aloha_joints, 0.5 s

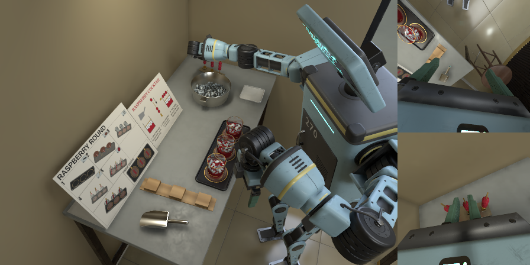R joints 79 59 -70 23 -147 93 105, 298 -842 996, -61 -53 -59, -66 75 0, 20. L joints 124 39 -93 102 109 -97 63, 439 177 1188, 0 0 -100, 1 100 0, 110. Torso joints 500. Base. Camera 688 632 1970, -14 -66 -74, -98 20 1
[2.163, 0.676, -1.615, 1.772, 1.903, -1.697, 1.105, 1.00, 1.382, 1.027, -1.226, 0.394, -2.572, 1.615, 1.828, 0.18, 0.500, 0.000, 0.000, 0.000]

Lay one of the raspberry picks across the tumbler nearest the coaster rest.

[2.163, 0.676, -1.615, 1.772, 1.903, -1.697, 1.105, 1.00, 1.377, 1.005, -1.226, 0.320, -2.571, 1.561, 1.808, 0.18, 0.500, 0.000, 0.000, 0.000]
